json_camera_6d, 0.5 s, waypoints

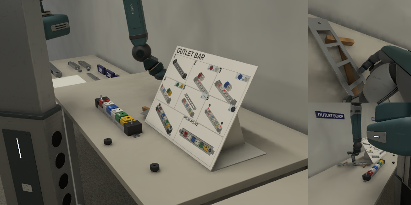R 81 -12 1466, 8 91 40, 98 1 -22, 38, tips 15 11 124, 15 83 125, 6 44 70. Base. Camera 1343, -6 -94 -32
{"arm": {"position": [0.081, -0.012, 1.466], "rotation": [0.207, -0.405, 0.890, 0.975, 0.015, -0.221], "gripper": 0.038, "thumb": [0.015, 0.011, 0.124], "index": [0.015, 0.083, 0.125], "middle": [0.006, 0.044, 0.070]}, "base": [0.000, 0.000, 0.000]}

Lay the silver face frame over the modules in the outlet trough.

{"arm": {"position": [0.081, -0.013, 1.466], "rotation": [0.191, -0.397, 0.898, 0.979, 0.007, -0.205], "gripper": 0.023, "thumb": [0.014, 0.013, 0.124], "index": [0.015, 0.081, 0.125], "middle": [0.006, 0.044, 0.069]}, "base": [0.000, 0.000, 0.000]}
